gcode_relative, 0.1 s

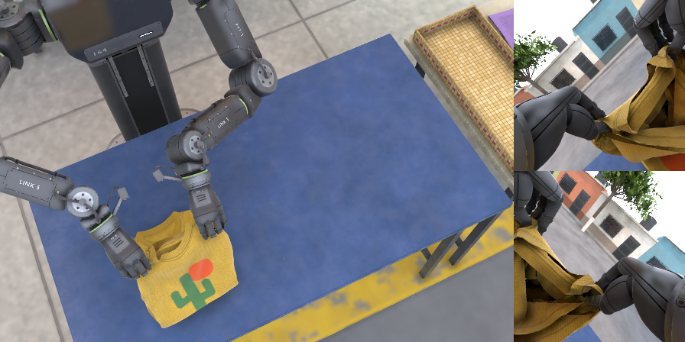R 629 -162 1013, 35 11 -93, 89 28 37, 1, tips 14 27 104, 18 41 105, 3 40 107, -11 38 102, -23 39 92. L 616 -8 1011, 37 -4 -93, -92 11 -38, 0, tips 13 -31 104, 18 -42 105, 3 -39 106, -11 -38 102, -24 -40 91. Base. Camera 1100 -58 2268, -41 15 -90, 42 90 -4

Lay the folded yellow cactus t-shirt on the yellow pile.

T1 G91 G1 X-6.1 Y-0.9 Z-4.8 A-0.1 B0.4 C0.0 S0.0
T2 G91 G1 X-6.1 Y-0.5 Z-4.6 A0.0 B0.2 C0.0 S0.0
